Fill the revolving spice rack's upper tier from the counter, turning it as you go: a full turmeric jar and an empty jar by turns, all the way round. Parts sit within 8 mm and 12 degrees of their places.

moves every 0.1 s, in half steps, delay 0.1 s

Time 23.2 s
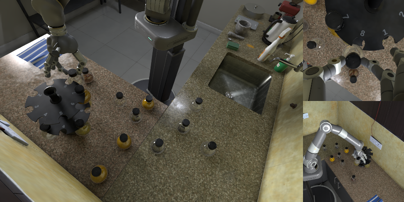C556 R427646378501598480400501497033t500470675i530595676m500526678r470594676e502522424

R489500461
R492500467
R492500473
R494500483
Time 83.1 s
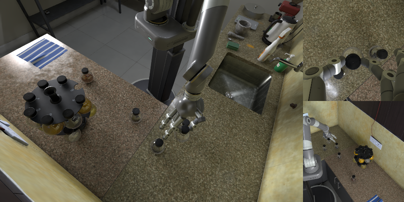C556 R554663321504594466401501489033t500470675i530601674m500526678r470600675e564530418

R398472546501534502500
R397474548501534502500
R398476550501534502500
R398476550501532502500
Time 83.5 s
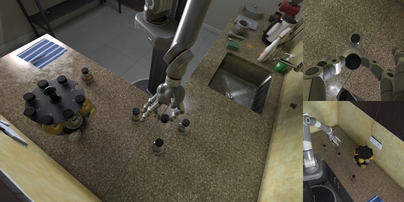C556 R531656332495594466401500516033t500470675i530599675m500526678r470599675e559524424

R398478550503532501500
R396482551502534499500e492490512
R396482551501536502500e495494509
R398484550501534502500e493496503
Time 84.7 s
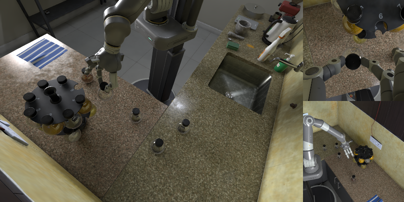C556 R461647365472594480443500582033t500470675i530599675m500526678r470599675e546523419

R426494526501524502500
R451496518501516502500
R477498508501508502500
hold
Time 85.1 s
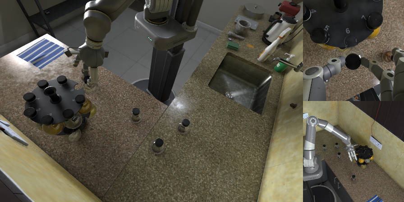C556 R446646370469594485457500590033t500470675i530599675m500526678r470599675e543526414

R500500500
hold
R499500498
R489500490
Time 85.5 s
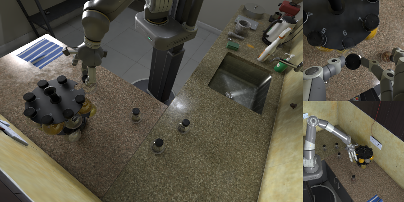C556 R446646370469594485457500590033t500470675i530599675m500526678r470599675e543526414

R478500481
R472500475
R470500472
R476500476
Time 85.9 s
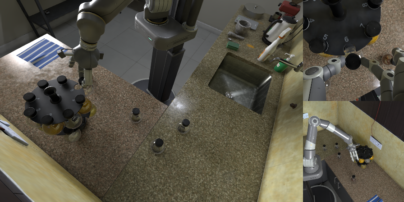C556 R441646365469594486457500590033t500470675i530599675m500526678r470599675e539530409

R481500482
R488498488
R492498493500502500500
R502500490500514500500
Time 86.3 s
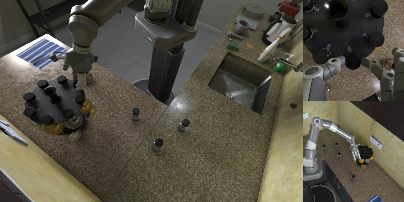C556 R438646362469594486457500590033t500470675i530599675m500526678r470599675e537531407

R512500484498526501500
R520500476498532501500
R522500471500532500500
R518500466500532500500
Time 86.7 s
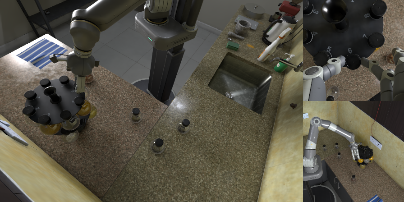C556 R440646358467594491476500597033t500470675i530599675m500526678r470599675e546541400

R515500465500532500500
R511502471500532500500
R507502477500530500500
R501500488500518500500
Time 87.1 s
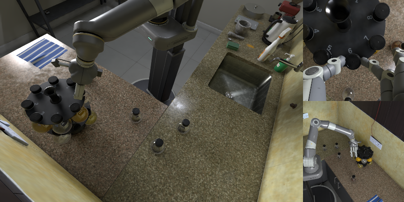C556 R443646351466594500501500600033t500470675i530599675m500526678r470599675e551552393

hold
hold
hold
hold
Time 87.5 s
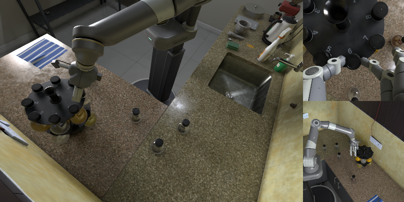C556 R444646350466594502507500600033t500470675i530599675m500526678r470599675e551553392

R500502500t500507498m500489497
Rt500501500m500499500
Rt500498500m500501500
Rt500497500m500502500
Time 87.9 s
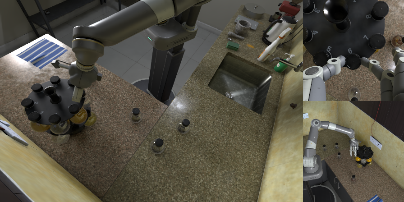C556 R444646350466594502506500600035t500469675i530599675m500527678r470599675e551553392

Rt500496500m500503500
R500496500t500492500i500507496m500509500r500507496
R500480500i500514491r500514491
R500458500t500495500i500515490r500515491
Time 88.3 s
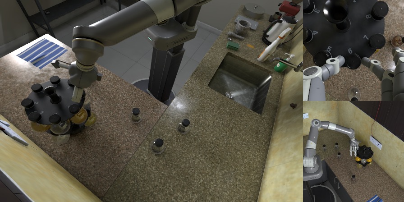C556 R444646350466594502506500600042t500465676i530600675m500531678r470600675e551553392

R503434503t500498500i500515490r500514490
R509418505i500514490r500513490
R518412507i500510492r500510492
R530414508i500506495r500507494
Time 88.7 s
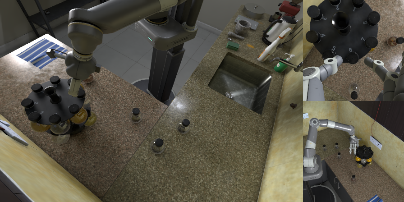C556 R445630350466594502506501600053t500461676i530621661m500537678r470619662e554545399

R542422512i500504496
R550434515r500501499
R546452515r500503497
R534472511i500504496
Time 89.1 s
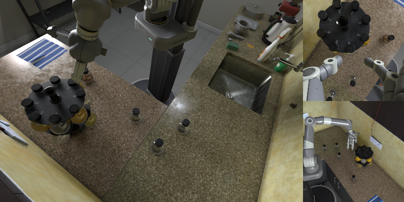C556 R455614353466594501506501600053t500461676i530622660m500537678r470622660e561538408

R515488504
R504498500r500504496
R500502500502500499500
hold
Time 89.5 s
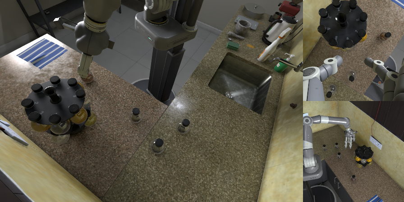C556 R458611354466594502506501600053t500461676i530622660m500537678r470622659e563537409

hold
hold
hold
hold
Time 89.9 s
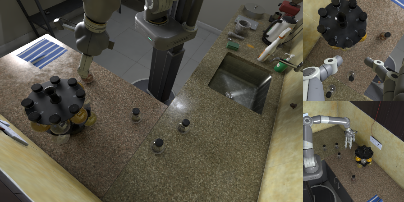C556 R458611354466594502506500600053t500461676i530622660m500537678r470622659e562538409

hold
hold
hold
hold
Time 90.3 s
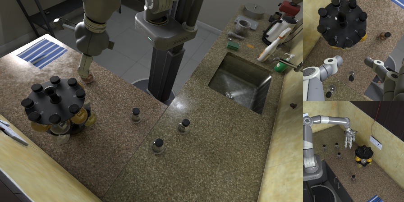C556 R458611354466594502506500600053t500461676i530622660m500537678r470622659e562538409

done
